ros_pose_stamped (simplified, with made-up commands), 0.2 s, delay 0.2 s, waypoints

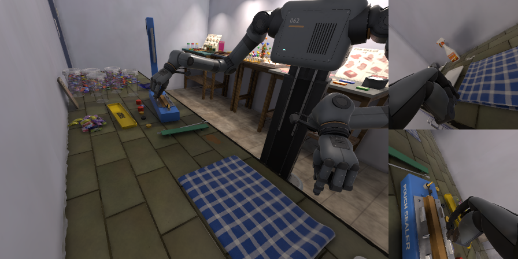R 529 -507 84, 22 -27 -94, 95 27 15, 5, tips 15 31 123, 25 62 124, 6 44 65, -13 41 57. L 600 253 71, 30 15 -94, -85 -40 -34, 0, tips 24 -44 81, 24 -47 124, 6 -44 75, -13 -41 67. Base. Camera 1031 228 395, -64 -59 -50, -69 72 4
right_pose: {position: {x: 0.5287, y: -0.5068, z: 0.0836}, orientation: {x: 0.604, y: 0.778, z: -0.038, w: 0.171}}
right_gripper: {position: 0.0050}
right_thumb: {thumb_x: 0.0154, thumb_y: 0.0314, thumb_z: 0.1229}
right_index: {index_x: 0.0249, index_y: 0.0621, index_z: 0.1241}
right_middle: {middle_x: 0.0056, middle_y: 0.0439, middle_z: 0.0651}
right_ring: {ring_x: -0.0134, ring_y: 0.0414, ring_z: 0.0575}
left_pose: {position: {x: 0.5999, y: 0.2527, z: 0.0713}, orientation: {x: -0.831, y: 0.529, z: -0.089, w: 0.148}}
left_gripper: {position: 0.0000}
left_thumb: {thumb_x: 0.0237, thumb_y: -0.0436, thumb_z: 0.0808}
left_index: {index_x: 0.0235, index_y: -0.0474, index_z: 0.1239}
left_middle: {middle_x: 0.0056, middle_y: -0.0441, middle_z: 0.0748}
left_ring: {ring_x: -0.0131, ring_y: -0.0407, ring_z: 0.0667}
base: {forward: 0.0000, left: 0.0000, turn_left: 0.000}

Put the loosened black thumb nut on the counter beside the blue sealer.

right_pose: {position: {x: 0.5213, y: -0.4991, z: 0.0994}, orientation: {x: 0.604, y: 0.778, z: -0.039, w: 0.171}}
right_gripper: {position: 0.0000}
right_thumb: {thumb_x: 0.0197, thumb_y: 0.0495, thumb_z: 0.1175}
right_index: {index_x: 0.0230, index_y: 0.0435, index_z: 0.1165}
right_middle: {middle_x: 0.0056, middle_y: 0.0446, middle_z: 0.0639}
right_ring: {ring_x: -0.0132, ring_y: 0.0412, ring_z: 0.0575}
left_pose: {position: {x: 0.5994, y: 0.2533, z: 0.0713}, orientation: {x: -0.831, y: 0.528, z: -0.090, w: 0.148}}
left_thumb: {thumb_x: 0.0237, thumb_y: -0.0440, thumb_z: 0.0809}
left_index: {index_x: 0.0233, index_y: -0.0468, index_z: 0.1239}
left_middle: {middle_x: 0.0056, middle_y: -0.0439, middle_z: 0.0754}
left_ring: {ring_x: -0.0135, ring_y: -0.0407, ring_z: 0.0666}
base: {forward: -0.0001, left: 0.0000, turn_left: 0.000}
